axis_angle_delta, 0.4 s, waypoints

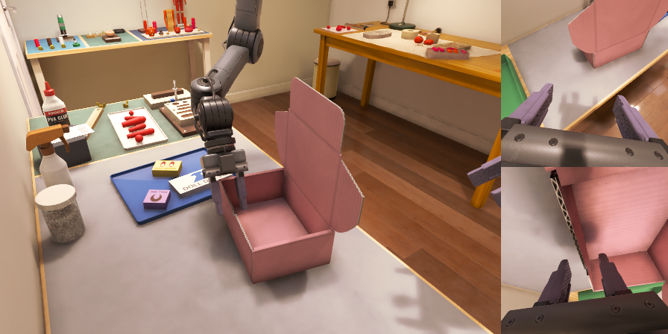R 452 -247 92, 49 25 -84, -45 89 0, 44. L 507 221 231, 11 -80 -59, -96 7 -27, 94. Base. Camera 1064 -110 580, -84 -13 -52, -15 99 0

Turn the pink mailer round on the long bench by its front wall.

right position: 0.4 0.2 -1.7; rotation: 0.62 0.39 0.68 0.1; gripper: 0.6
left position: 0.0 0.0 0.0
base: 0.0 0.0 0.0
